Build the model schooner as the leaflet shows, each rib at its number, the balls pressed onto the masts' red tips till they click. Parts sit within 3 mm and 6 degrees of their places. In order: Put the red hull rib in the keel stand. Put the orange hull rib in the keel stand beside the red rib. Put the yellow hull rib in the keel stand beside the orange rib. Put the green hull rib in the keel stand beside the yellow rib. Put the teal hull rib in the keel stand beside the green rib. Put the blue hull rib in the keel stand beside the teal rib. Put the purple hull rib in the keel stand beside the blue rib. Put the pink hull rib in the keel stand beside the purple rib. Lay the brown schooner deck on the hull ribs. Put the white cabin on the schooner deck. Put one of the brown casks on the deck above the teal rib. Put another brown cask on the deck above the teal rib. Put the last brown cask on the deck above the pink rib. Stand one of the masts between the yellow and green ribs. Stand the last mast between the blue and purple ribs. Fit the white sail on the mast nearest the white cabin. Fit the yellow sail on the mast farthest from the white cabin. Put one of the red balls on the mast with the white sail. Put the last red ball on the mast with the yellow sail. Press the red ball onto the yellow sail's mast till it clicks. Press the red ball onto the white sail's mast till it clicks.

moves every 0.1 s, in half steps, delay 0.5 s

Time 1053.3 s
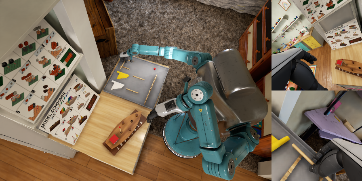C562 R474807488500600500408500538002t515536624i521554625m504553625e566749465 L530674313500600500596500526096t515512623i521394624m504394625e578667264

R513478410533480508500
R514482412533480508500
R512482414533480508500
R512482414533480508500
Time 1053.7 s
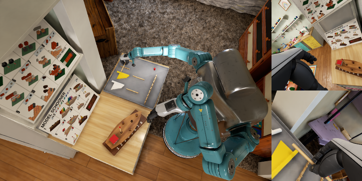C562 R477795471497599512405493531002t515537624i521554625m504554626e573749469 L530674313500600500596500526096t515512623i521394624m504394625e578667264

R512484414534480506500e484516476
R512484414534480506500
R514484415534480506500
R514484415534480506500
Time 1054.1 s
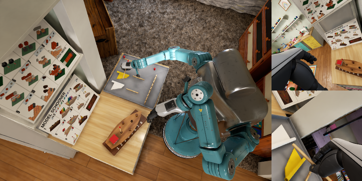C562 R479790453488593534403482515002t515537624i521554625m504554626e574753467 L530674313500600500596500526096t515512623i521394624m504394625e578667264

R514484415533480508500
R514486415533480508500
R513486417534480506500
R513486417534480506500
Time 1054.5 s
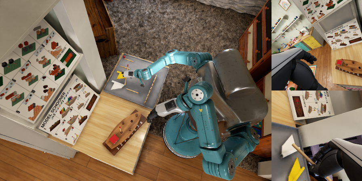C562 R481786438478583551403476497002t515537624i521554625m504554626e571757461 L530674313500600500596500526096t515512623i521394624m504394625e578667264

R513486417533480508500e479512457
R515486418533480508500
R514486419534480506500
R514486419534480506500
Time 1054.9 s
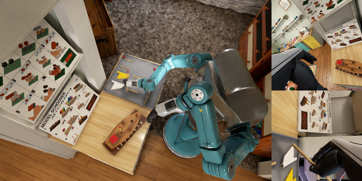C562 R484782418463565567407474474002t515537624i521554625m504554626e568762452 L530674313500600500596500526096t515512623i521394624m504394625e578667264

R514486419535480507500
R514486419533480508500
R514486419533480508500e480502455
R513486417533480508500e479498454
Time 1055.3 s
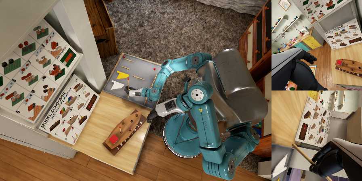C562 R487778401450545574414477455002t515537624i521554625m504554626e563765443 L530674313500600500596500526096t515512623i521394624m504394625e578667264

R514486412534482506500
R515484402529484506500
R516482393521486504500
R516484388512490503500
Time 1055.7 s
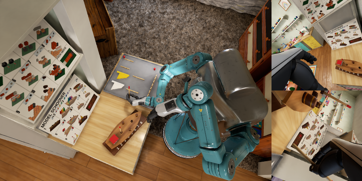C562 R489774384437523574423486438002t515537624i521554625m504554626e561767433 L530674313500600500596500526096t515512623i521394624m504394625e578667264

R514494401e496494411
R512506423
R506510452
R504506479500500500500
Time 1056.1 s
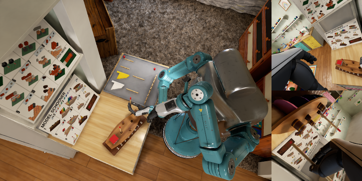C562 R492770364427504568432497427002t515537624i521554625m504554626e557767421 L530674313500600500596500526096t515512623i521394624m504394625e578667264

R500502496
hold
hold
hold
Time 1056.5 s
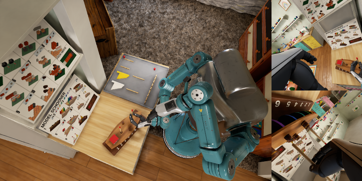C562 R495769345425500566434499425002t515537624i521554625m504554626e557767403 L530674313500600500596500526096t515512623i521394624m504394625e578667264

R495504504505500496500
R491508506510500492500
R492510505
R497510501502500497500
R500508500
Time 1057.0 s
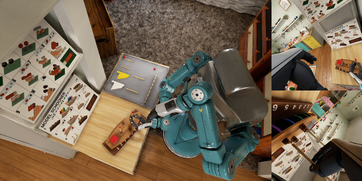C562 R495770343425500566434499425002t515537624i521554625m504554626e557767400 L530674313500600500597500526096t515512623i521394624m504394625e578667264

hold
hold
hold
hold
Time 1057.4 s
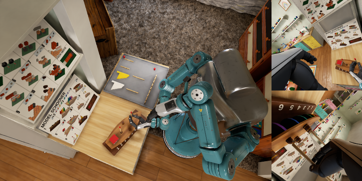C562 R494771344425500566434505425002t515537624i521554625m504554626e557766400 L530674313500600500596500526096t515512623i521394624m504394625e578667264

hold
R499502497499500502500
R499506497
R500508500
R500506500
R500504500
hold
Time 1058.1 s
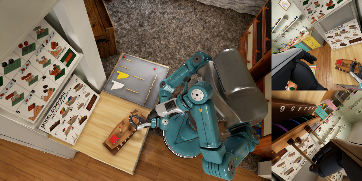C562 R494772344425500566434505425002t515537624i521554625m504554626e557767400 L530674313500600500596500526096t515512623i521394624m504394625e578667264

hold
hold
R499502502
R499506502503500499500
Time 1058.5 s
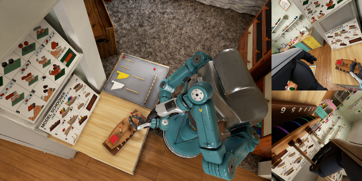C562 R494774344425500566434505425002t515537624i521554625m504554626e557767400 L530674313500600500596500526096t515512623i521394624m504394625e578667264

R502516501
R502526501
R500532500
R498532499
R501530498t499508497i500496498
R501526498
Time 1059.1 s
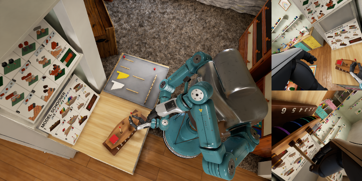C562 R494774344425500566434505425002t515537624i521554625m504554626e558767400 L530674313500600500596500526096t515512623i521394624m504394625e578667264

R500516500
R500506500
hold
hold
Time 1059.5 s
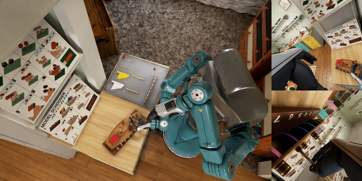C562 R494779344425499567434506425002t515537624i521554625m504554626e559768400 L530674313500600500596500526096t515512623i521394624m504394625e578667264

hold
Rt500503499i500498499m500499499
Rt499500500i500499500m500499500
Rt500499500i500501500m500501500
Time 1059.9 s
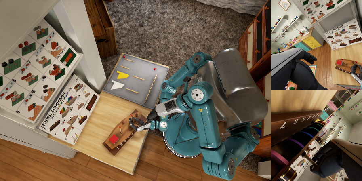C562 R494784344425499566434506425001t514538624i521554625m504553626e560769399 L530674313500600500596500526096t515512623i521394624m504394625e578667264

Rt500498500i500502500m500502500
Rt500498500i500503500m500503500
Rt500497500i500503500m500503500
Rt501494500i500506500m500509499
Rt501496500
hold
Rm500502500
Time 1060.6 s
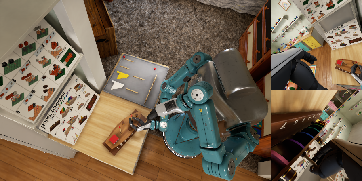C562 R494784344425499566434506425004t514536624i522556625m504555626e560769399 L530674313500600500596500526096t515512623i521394624m504394625e578667264

hold
hold
R507500492
R520500482i499501500
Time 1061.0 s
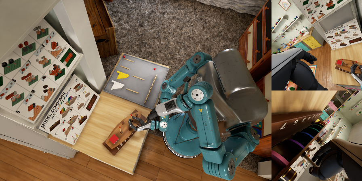C562 R494784344425499566434506425016t514531624i522561625m504562625e560769399 L530674313500600500596500526096t515512623i521394624m504394625e578667264

R534496471
R543490468
R555484479e514504488
R569482507e514512516
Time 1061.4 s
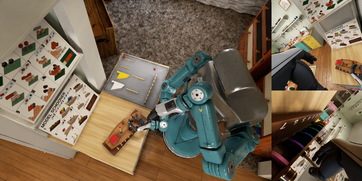C562 R494784344425499566434506425018t515531624i522563625m504564625e560769399 L530674313500600500596500526096t515512623i521394624m504394625e578667264

R571484536
R565492556
R549500558
R534502544
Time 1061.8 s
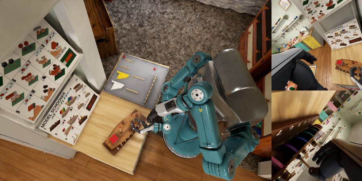C562 R500783339425499566434506425018t515531624i521564625m504564625e563769395 L530674313500600500596500526096t515512623i521394624m504394625e578667264

R519502526
hold
hold
hold
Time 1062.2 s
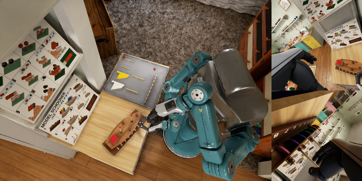C562 R514780344425500566434506425018t515531624i521564625m504564625e566773402 L530674313500600500597500526096t515512623i521394624m504394625e578667264

R500500500498500499500
B501499501
B506493511
B516483528
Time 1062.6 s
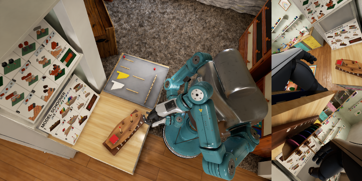C562 R519780351425499566434506425018t515531624i521564625m504564625e568774408 L530674313500600500596500526096t515512623i521394624m504394625e578667264

B526473544
B531469552
B529470550
B522477538
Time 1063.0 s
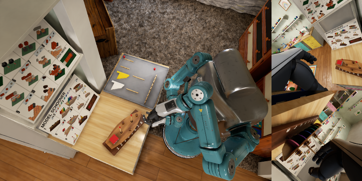C562 R519780351425500566434505425018t515531624i521564625m504564625e568774408 L530674313500600500596500526096t515512623i521394624m504394625e578667264

B511488520
R503498499
hold
hold
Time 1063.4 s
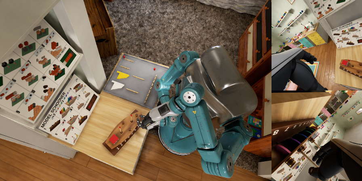C562 R508780345418500557443506418018t515531624i521564625m504564625e550775407 L523674308500600500593500538096t515512623i521394624m504394625e577667265

hold
hold
hold
Rt500499501
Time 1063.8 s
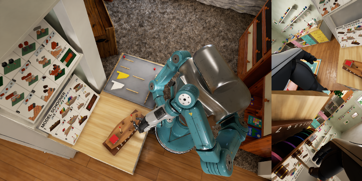C562 R502780340414500550450506414018t515531624i521564625m504564625e539774405 L520674305500600500590500544096t515512623i521394624m504394625e576667266

Rt500497501i500503501m500498499
Rt500487502i499515503m501489491
Rt500473502i497530502m502479473
Rt501466499i495535498m502482458
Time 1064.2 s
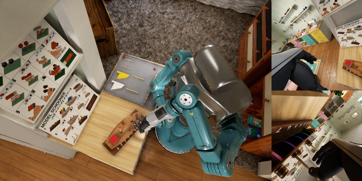C562 R502780340414500551449506414018t515531624i521564625m504564625e540774405 L520674305500600500590500544096t515512623i521394624m504394625e577667266

Rt501469497i496527496m501493464
Rm501499480
Rt500491498m500499493
Rm500500495
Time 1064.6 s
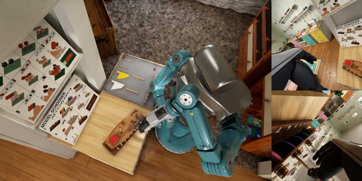C562 R502780340414500551449506414026t515523625i520573627m504557620e540774405 L520674305500600500590500544096t515512623i521394624m504394625e577667266

hold
Rt500501500i499495501m500501497
R499482502t500506501i499489501
R496454502t500511501i500485499
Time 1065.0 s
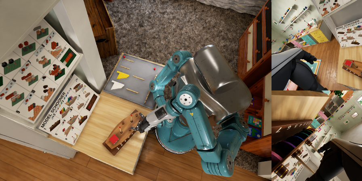C562 R502780340414500551449506414069t515490624i516604624m506544580e540774405 L520674305500600500590500544096t515512623i521394624m504394625e577667266

R485426510499500497500t500514500i500487494
R470408519497500493500t500513496i500487487
R451408531493500489500t500512489i501488484
R430420542492500483500t500512484i501489489e470486526
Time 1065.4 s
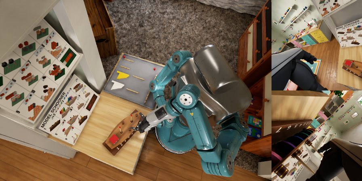C562 R502780340414500551449506414071t515488623i516604624m506544575e540774405 L520674305500600500590500544096t515512623i521394624m504394625e577667266

R415440551487500478500t500509487i501490495e473486537
R407458556485498475500t501511492i501491499
R403474560484498472500t501511497i501494500
R402484562484498472500t501510499i500496500
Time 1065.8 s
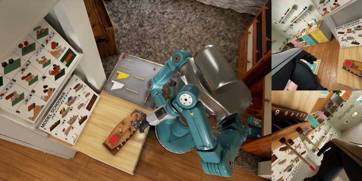C562 R499766342414503550450506414046t516503623i515585619m506544574e536773406 L520674305500600500590500544096t515512623i521394624m504394625e577667266

R406492567484498472500t500502499i500498500
R410496574484498472500t500499499
R419498587485498470500t500500499
R428498595485498470500t500503500
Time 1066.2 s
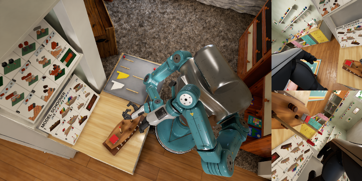C562 R480753353416524548452507413023t516518608i517570608m506544574e529769413 L520674305500600500590500544096t515512623i521394624m504394625e577667266

R443496601484498472500t500501500i500498499
R456496607484498472500i500499500
R471498613484498469500t501500500
R483498616484498469500t501503499i501497499m500500499
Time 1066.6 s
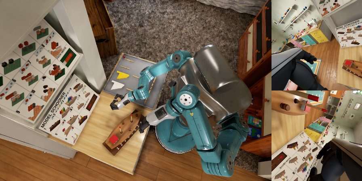C562 R460752368423546544454507411017t517523606i517568608m506544574e523764425 L520674305500600500590500544096t515512623i521394624m504394625e577667266

R493500615485500470500t500502500i500500499m500500501
R500504615485500470500t500501500m500500501
R505514615484498469500i500502501m500500501e532482555
R507528612483498471500
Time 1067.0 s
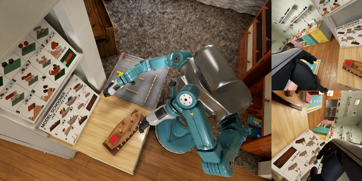C562 R449752389434566536457506410015t517525606i517567608m506544574e521757441 L520674305500600500590500544096t515512623i521394624m504394625e577667266

R504550601485500470500
R503570588485500470500
R502588569485498470500
R500600549485498470500
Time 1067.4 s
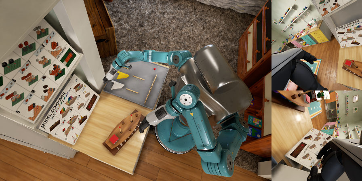C562 R448753410448580529458505409013t517527606i518566607m506543575e526751458 L520674305500600500590500544096t515512623i521394624m504394625e577667266

R497608531485500470500
R497612517487500471500
R498616508488498474500
R496614502489498479500
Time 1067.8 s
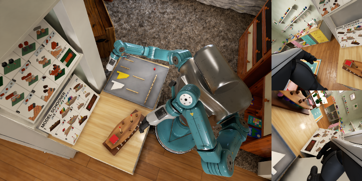C562 R450765433469594516461502408014t517527606i518567608m506544575e532750465 L520674305500600500590500544096t515512623i521394624m504394625e577667266

R497600501492500486500
R499580502496500491500
R499550502
R500520500
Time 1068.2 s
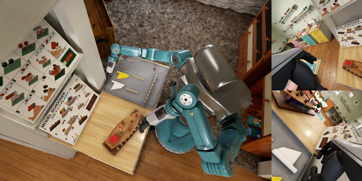C562 R450785439487599507462501408014t517527606i518567608m506544575e531752462 L520674305500600500590500544096t515512623i521394624m504394625e577667266

hold
hold
hold
R501508503499502497500
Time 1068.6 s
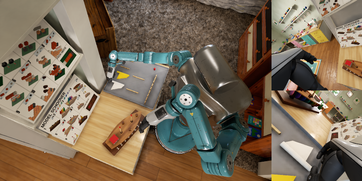C562 R450808439499600500463500407014t517527606i518567608m506544575e526754455 L520674305500600500590500544096t515512623i521394624m504394625e577667266

R502516504
R502522501500502500500
R500524500
R500526500
R500524500
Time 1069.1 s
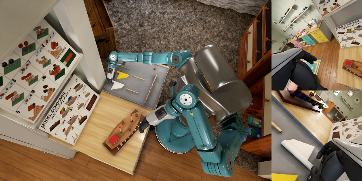C562 R450809439499600500463500407014t517527606i518567608m506544575e526754454 L520674305500600500590500544096t515512623i521394624m504394625e577667266

R500518500
R500512500
hold
Ri499500500
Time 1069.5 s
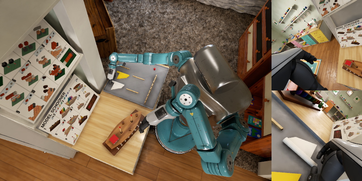C562 R451812439500600500461500408014t517527606i518567608m506544575e526754453 L520674305500600500590500544096t515512623i521394624m504394625e577667266

R500502500
Ri499500500
hold
R500500500t500505500i500495500
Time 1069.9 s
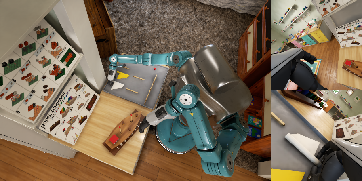C562 R451817439500600500461500408014t517527606i518567608m506544575e525755452 L520674305500600500590500544096t515512623i521394624m504394625e577667266

R500498500
R500496500
Ri500495500
Rt500501500i500495500
Rt500502500
Rt500503500i500497500
Rt501502498i501496498m500500499
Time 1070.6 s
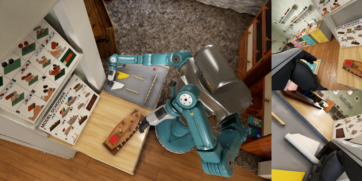C562 R451817439500600500461500408009t517530606i518564608m506543575e525755452 L520674305500600500590500544096t515512623i521394624m504394625e577667266

Rt501506496i502492495m500500497
Rt501510494i502489493
R500488500m500500497
R500466500t501511496i502489495m500500497
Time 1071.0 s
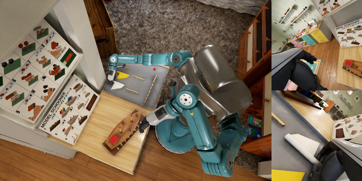C562 R451816439500600500461500408005t517532606i518560608m506543575e525755452 L520674305500600500590500544096t515512623i521394624m504394625e577667266

R508442491499500497500m500500497
R518422474498502496500i502489494m500500497
R531418456494502491500i502489493m500500497
R542426439488504481500e516512505
R545440434482506472500t501511494m500500497
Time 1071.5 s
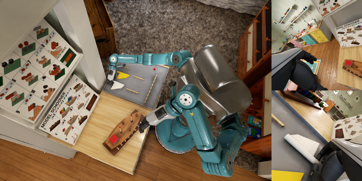C562 R451815439500600500461500408002t518534605i518558607m506544571e525755452 L520674305500600500590500544096t515512623i521394624m504394625e577667266

R544454435479506469500
R542462439478506468500m500500497
R540466438476508467500
R540470438476508467500
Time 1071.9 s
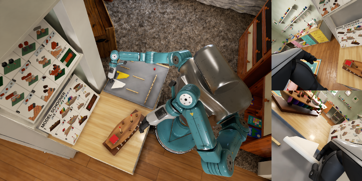C562 R456799433504600498460499408001t518534606i518557608m506544567e530755457 L521674305500600500590500544096t515512623i521394624m504394625e577667266

R538470437478506468500m500501499
R537470436478506468500
R535470435478506468500
R532472433478508468500
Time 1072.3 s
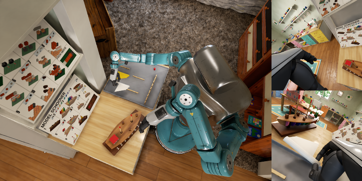C562 R466789418525595483455496411001t518534606i518557608m506544564e530757455 L520674305500600500590500544096t515512623i521394624m504394625e577667266

R526472429478508468500
R522472429478508468500
R519472427478506468500
R517472426478506468500
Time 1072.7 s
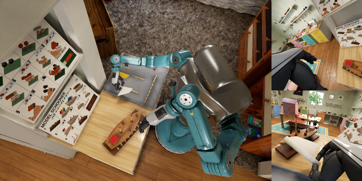C562 R475782405546583467450493414002t518534606i518557608m506544563e531761450 L520674305500600500590500544096t515512623i521394624m504394625e577667266

R512472426478508468500
R506470424476508469500
R503472422476508469500
R500472423478506468500
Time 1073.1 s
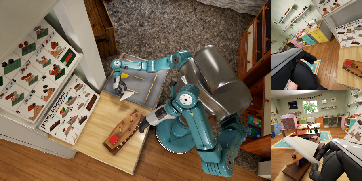C562 R481775389561563452443492418002t518534606i518557608m506545563e531765443 L520674305500600500590500544096t515512623i521394624m504394625e577667266

R496474422478506468500
R493474423479508469500
R491474422479508469500
R488472416478508470500e499500452
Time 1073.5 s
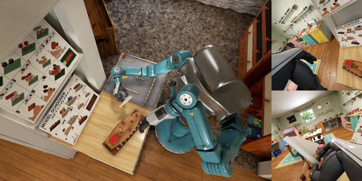C562 R483768373570539441438493422002t518534606i518557608m506545563e532769434 L520674305500600500590500544096t515512623i521394624m504394625e577667266

R485470405480506471500e490492466
R482472398486506477500e478484475
R482476395491504488500e466476475
R484488406496502495500e464472474
